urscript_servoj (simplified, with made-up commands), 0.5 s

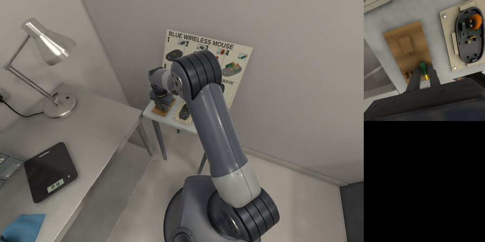R joints -40 57 65 0 58 54, 492 356 873, 0 -1 -100, -25 -97 1, 22. Torso joints 521. Base. Camera 10 167 1533, 53 10 -84, 18 -98 0
servoj([-0.6918, 0.9942, 1.1310, -0.0073, 1.0168, 0.9450])
rq_move(204)
set_torso([0.521])
set_base([0.000, 0.000, 0.0000])

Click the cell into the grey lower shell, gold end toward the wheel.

servoj([-0.6930, 0.9831, 1.1284, -0.0075, 1.0320, 0.9461])
rq_move(255)
